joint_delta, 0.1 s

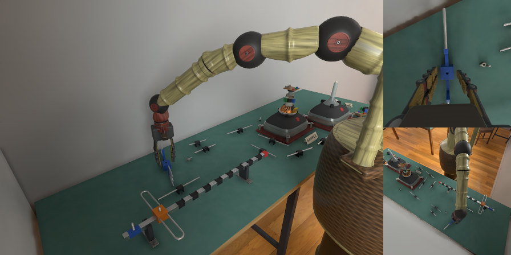R joints -52 68 19 40 0 52 50, 518 632 811, 0 1 -100, 4 -100 -1, 54. Torso joints 324. Base. Camera -366 716 1432, 86 -21 -47, -26 -96 -5

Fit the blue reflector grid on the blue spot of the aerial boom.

R499511499494495494504475
